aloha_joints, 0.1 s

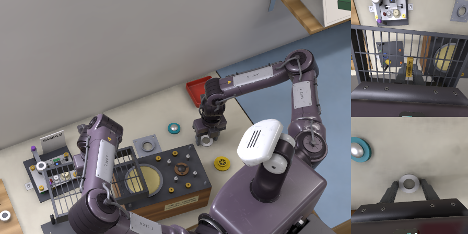R joints 98 51 -124 104 -62 -2 -15, 445 -263 12, 0 0 -100, -41 -91 0, 58. L joints 138 35 -135 105 -69 33 -54, 485 215 245, 0 0 -100, -41 -91 0, 14. Torso joints 819. Base. Camera -234 713 1802, 38 -44 -82, -69 -72 7
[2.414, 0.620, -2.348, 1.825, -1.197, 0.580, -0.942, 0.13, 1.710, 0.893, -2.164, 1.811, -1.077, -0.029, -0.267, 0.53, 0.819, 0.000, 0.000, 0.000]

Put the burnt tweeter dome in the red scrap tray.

[2.418, 0.621, -2.347, 1.827, -1.200, 0.582, -0.942, 0.00, 1.740, 0.907, -2.152, 1.835, -1.111, -0.015, -0.258, 0.53, 0.819, 0.000, 0.000, 0.000]
